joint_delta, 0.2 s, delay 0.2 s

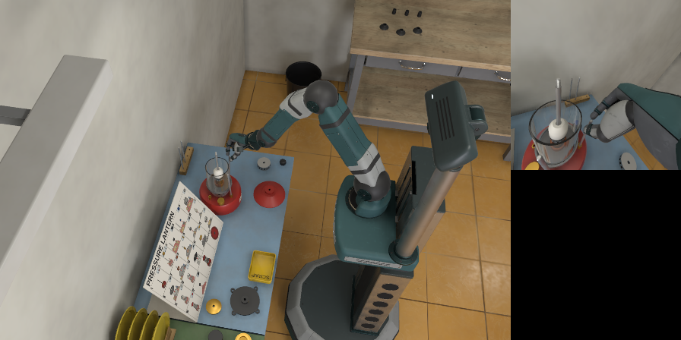R joints 25 34 122 -19 38, 570 -203 241, 34 25 -91, 58 -81 0, 6, tips 15 32 125, 16 61 126, 6 44 70. Torso joints 785. Base. Camera 280 920 1763, 10 -57 -81, -99 -16 0

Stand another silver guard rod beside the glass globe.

R510470505525498501t500500500i500500500m500500502 B500500500
